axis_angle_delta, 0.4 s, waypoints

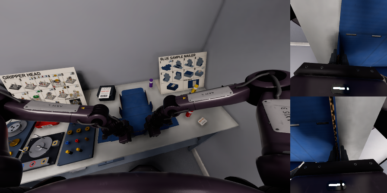R 361 -4 26, -2 38 -92, -97 -23 -7, 12. L 345 77 27, 15 -35 -93, 97 23 7, 11. Base. Head 0 49. Camera 134 1 625, 66 0 -75, 0 -100 0

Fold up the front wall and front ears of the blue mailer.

right position: -0.5 -2.9 6.2; rotation: -0.73 0.65 0.24 2.2; gripper: 6.0
left position: 0.0 0.0 -0.2; rotation: 0.10 0.37 -0.92 0.4; gripper: 0.0
base: 0.0 0.0 0.0
head: -0.1 -0.1
